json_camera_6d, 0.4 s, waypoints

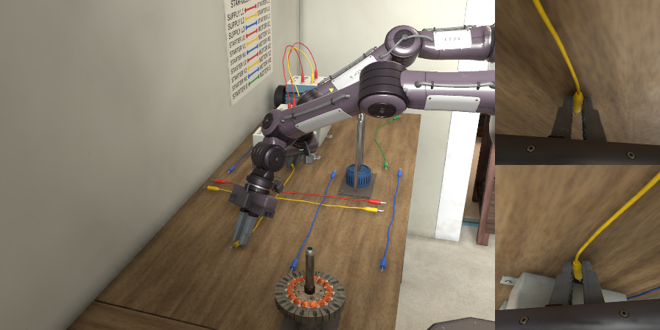R 141 -6 1519, -11 55 83, -96 17 -24, 11. L -17 176 1152, -32 95 3, 71 27 -65, 11. Base. Camera 667, -5 -90 -43
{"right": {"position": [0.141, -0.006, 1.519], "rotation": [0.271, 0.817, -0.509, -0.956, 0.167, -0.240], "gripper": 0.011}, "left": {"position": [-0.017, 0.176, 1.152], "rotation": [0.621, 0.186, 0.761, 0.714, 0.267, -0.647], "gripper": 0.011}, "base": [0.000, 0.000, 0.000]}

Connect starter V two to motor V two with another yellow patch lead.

{"right": {"position": [0.158, -0.118, 1.462], "rotation": [-0.022, 0.657, -0.753, -0.997, -0.069, -0.031], "gripper": 0.000}, "left": {"position": [0.019, 0.059, 1.155], "rotation": [0.576, -0.117, 0.809, 0.806, 0.248, -0.538], "gripper": 0.000}, "base": [0.000, 0.000, 0.000]}
